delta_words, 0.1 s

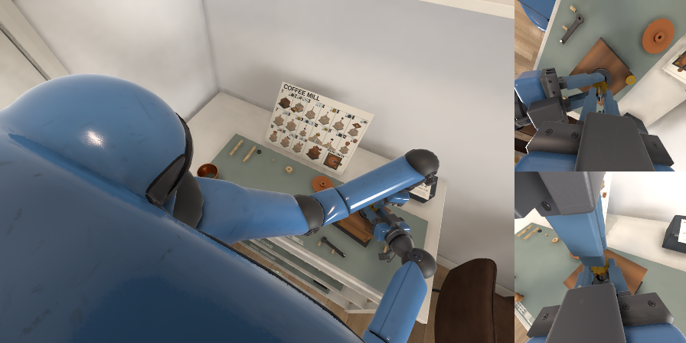R 407 720 305, -8 47 88, 100 0 8, 31. L 407 672 312, 0 100 0, 12 0 99, 16. Base. Camera 882, 0 84 54, 100 0 0

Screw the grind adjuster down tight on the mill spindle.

R up 1 tipaway 0 close 10 L up 1 cw 25 B500500500
